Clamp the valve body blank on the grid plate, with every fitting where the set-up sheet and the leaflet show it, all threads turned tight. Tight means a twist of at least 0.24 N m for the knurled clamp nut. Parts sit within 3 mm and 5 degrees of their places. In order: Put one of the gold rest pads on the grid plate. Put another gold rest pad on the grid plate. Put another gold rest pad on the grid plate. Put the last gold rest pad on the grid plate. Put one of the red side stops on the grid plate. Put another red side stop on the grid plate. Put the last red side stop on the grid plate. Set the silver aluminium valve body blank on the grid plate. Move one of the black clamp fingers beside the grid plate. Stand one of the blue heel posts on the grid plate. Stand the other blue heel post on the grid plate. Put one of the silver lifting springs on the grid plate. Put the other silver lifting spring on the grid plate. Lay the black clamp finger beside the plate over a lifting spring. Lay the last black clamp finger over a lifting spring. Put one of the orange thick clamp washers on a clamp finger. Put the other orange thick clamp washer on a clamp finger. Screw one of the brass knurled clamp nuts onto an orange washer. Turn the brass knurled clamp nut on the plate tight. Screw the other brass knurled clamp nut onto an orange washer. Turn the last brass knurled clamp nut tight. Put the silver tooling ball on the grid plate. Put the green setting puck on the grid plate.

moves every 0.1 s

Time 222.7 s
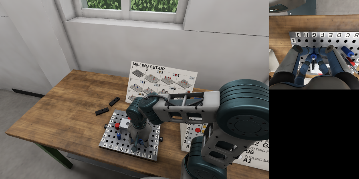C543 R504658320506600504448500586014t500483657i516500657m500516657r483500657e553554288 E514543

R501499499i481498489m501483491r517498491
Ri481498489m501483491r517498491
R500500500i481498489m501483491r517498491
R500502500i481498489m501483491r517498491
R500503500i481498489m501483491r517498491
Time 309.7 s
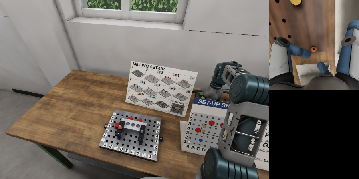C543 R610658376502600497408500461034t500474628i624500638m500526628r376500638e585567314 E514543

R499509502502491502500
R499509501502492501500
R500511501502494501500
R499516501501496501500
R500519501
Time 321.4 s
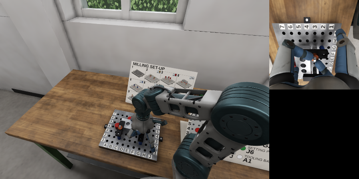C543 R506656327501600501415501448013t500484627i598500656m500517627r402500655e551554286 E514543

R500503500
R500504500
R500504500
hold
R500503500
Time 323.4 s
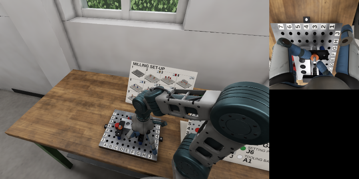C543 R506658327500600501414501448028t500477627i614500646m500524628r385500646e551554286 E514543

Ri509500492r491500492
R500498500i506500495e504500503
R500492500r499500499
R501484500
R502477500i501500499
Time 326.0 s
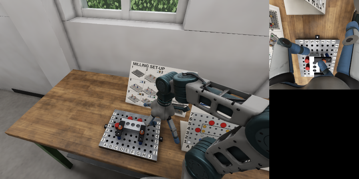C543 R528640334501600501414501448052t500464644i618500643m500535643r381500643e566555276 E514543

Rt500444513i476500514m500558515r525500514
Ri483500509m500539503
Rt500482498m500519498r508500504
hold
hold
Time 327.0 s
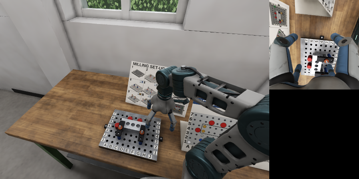C543 R529637341502600502421503438140t500422658i580500658m500580658r420500658e563554280 E514543

R512482541502483498500t500511500i490500500m500489500r511500500
R518480544503483497500t500511500i490500500m500489500r511500500
R522480544503485497500t500512500i489500500m500489500r511500500
R528480540503490499500t500511500i490500500m500489500r511500500
R536482536504495500500t500512500i489500500m500489500r511500500
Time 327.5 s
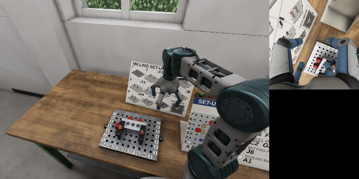C543 R539626363504600506441507419104t500441658i564500658m500563658r437500658e559554292 E514543

R544485527504500502500t500512500i489500500m500489500r512500500
R549489519503506503500t500512500i489500500m500489500r512500500
R553493510503511504500t500512500i488500500m500488500r512500500
R555497504503514504500t500512500i488500500m500487500r512500500
R556501498502515504500t500513500i487500500m500487500r513500500
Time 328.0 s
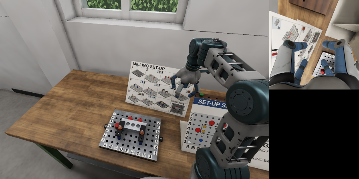C543 R565621373500599511432508427068t500460658i547500658m500546658r454500658e568555294 E514543

R555505495502515504500t500506499i487500499m500487499r513500499
R554508493501514503500t500505499i488500499m500493499r506500499
R553509491501514502500t500502500i494500500m500494500r506500500
R552512490501513502500t500499500i499500500m500499500r501500500
R552514490500512502500t500503499i495500498m500494498r506500498
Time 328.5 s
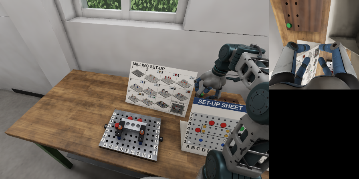C543 R594625369497599513415505448047t500468657i534500658m500534658r466500657e579556291 E514543

R552515491499511501500t500500501i499500500m500499500r501500500
R551517492499509500500t500503500i495500499m500495499r504500499
R550519494499507499500t500505499i492500498m500492498r508500498
R550521496499505499500t500499500i500500501m500500501r500500501
R549524501498502499500t500498500
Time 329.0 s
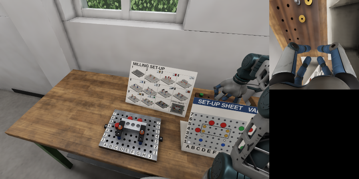C543 R622635365498599511408503461037t500471657i527500656m500527656r473500656e590560295 E514543

R548525504497499499500t500497501
R546527508496496498500
R542528511496494498500i501500500m500501500
R535528512496493498500
R529527512496492498500
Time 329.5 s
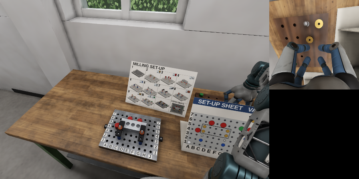C543 R645650369499600504411501454044t500468658i531500658m500531658r469500658e605573308 E514543

R521524510497493499500
R513522508498495499500
R506517505
R501511503
R499505501
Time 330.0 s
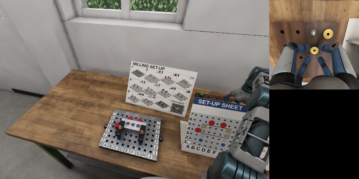C543 R652660372500600500415500448044t500468658i531500658m500531658r469500658e609583315 E514543

hold
R500500500
hold
R500501500
R500504500
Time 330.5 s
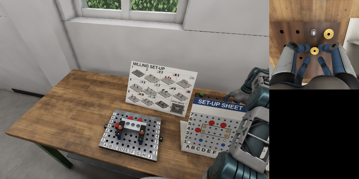C543 R652661372500600500415500448044t500468658i531500658m500531658r469500658e609582315 E514543

R500509500
R500511499
R500510499t500505500i495500500m500495500r505500500
R500508500
R500506500t500506500i495500500m500495500r505500500
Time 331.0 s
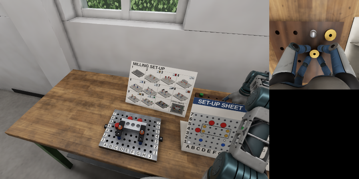C543 R652666372500600500415500448036t500473658i528500658m500528658r473500658e610584316 E514543

R500503500t500506500i494500500m500495500r505500500
R500501500t500506500i495500500m500495500r505500500
Rt500506500i497500500m500495500r505500500
Rt500502499m500498499r501500499
Rt500505497i491500496m500492496r508500496
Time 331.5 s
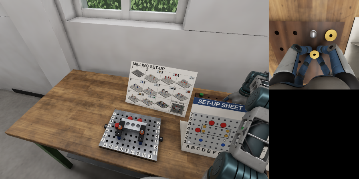C543 R652666372500600500415500448028t500477658i525500658m500525658r477500658e610584316 E514543

Rt500510495i484500493m500485493r514500493
Rt500513494i480500490m500480490r518500491
hold
hold
R500493500m500482491
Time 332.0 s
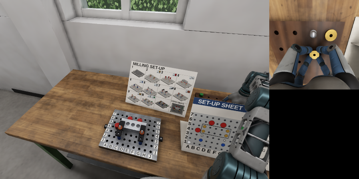C543 R652666372500600500415500448025t500479657i523500657m500523657r478500657e610584316 E514543

R499486499
R494482497500499500500
R487481495500497500500
R476479494501494500500
R466476493501492500500
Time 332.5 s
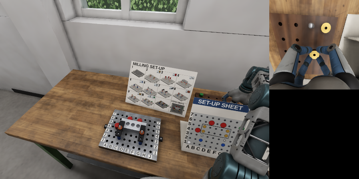C543 R644656370500600501418501443025t500479657i523500657m500523657r478500657e605577312 E514543

R457475493500491500500
R451477496500491500500
R447479499500491501500
R446481501499491501500
R445483503499491500500
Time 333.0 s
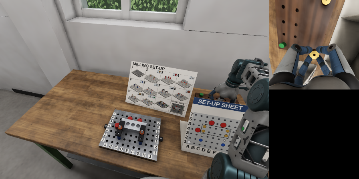C543 R618645369501600502429502430025t500479657i523500657m500523657r478500657e591564304 E514543

R444485504499491500500
R445487503499491501500
R445488502499490501500
R445489501498490500500
R444490500498490500500e482496497
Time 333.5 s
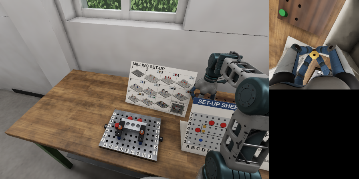C543 R588638370501600500442501418025t500479657i523500657m500523657r478500657e578559300 E514543

R444493499498490501500
R445494496498490501500
R444495494498489501500
R444496492498488500500
R445498490497488501500
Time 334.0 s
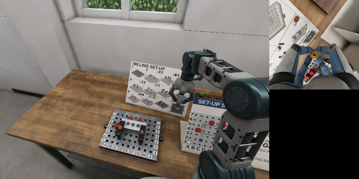C543 R558636367501600497460498408025t500479657i523500657m500523657r478500657e568557298 E514543

R445500488497487501500
R446501486498486501500
R447501484498486501500
R447500482498486501500
R447501481499485501500
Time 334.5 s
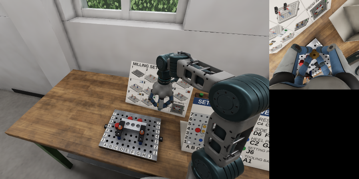C543 R529636358501600494485494401025t500479657i523500657m500523657r478500657e558556298 E514543

R447502480499483502500
R448502479500483502500
R449501478500482502500
R450500476501481502500
R451501477502481502500
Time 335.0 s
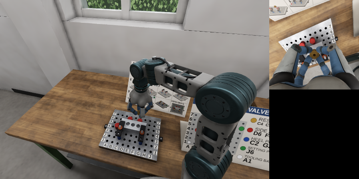C543 R501637346501600495519495402025t500479657i523500657m500523657r478500657e549556298 E514543

R454501477502482501500
R458501479502483501500
R462502481502484501500
R469504484502486501500
R475505486502489501500
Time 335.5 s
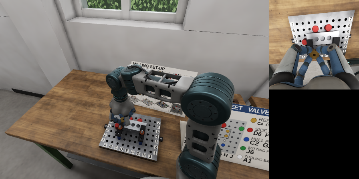C543 R481639336501600499546499411025t500479657i523500657m500523657r478500657e539556297 E514543

R483507490501492501500
R490509494501495501500
R496511498
R499510499
R500506500500500500500
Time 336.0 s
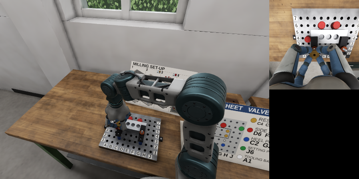C543 R477644334500600500552500415025t500479657i523500657m500523657r478500657e535557297 E514543

hold
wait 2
R501500500i481501491m501481491r516501493
R501501500
R501502500
R500503500
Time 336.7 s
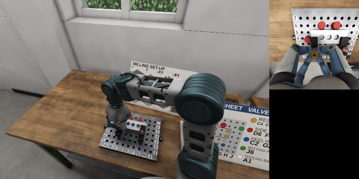C543 R477645334500600500552500415025t500479657i522500657m500523657r478500657e535557297 E514543

R500504500
R500504500
R500504500
R500504500
R500504500
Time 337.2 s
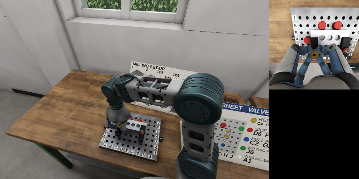C543 R477647334500600500552500415025t500479657i522500657m500523657r478500657e535557298 E514543

R500504500
R500503500
hold
R500500500
hold
hold
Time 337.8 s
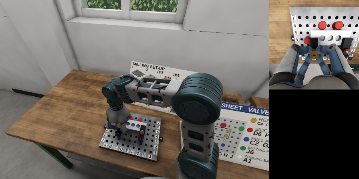C543 R477648334500600500552500415025t500479657i523500657m500523657r478500657e534557298 E514543

R500500500500517500500t500511495i482501491m501482491r516501492
R500500500500534500500i483501492m501483492r515501493
R500500500500545500500
R500500500500551500500
R500500500500554500500t500510495i483501492m501483492r514501493
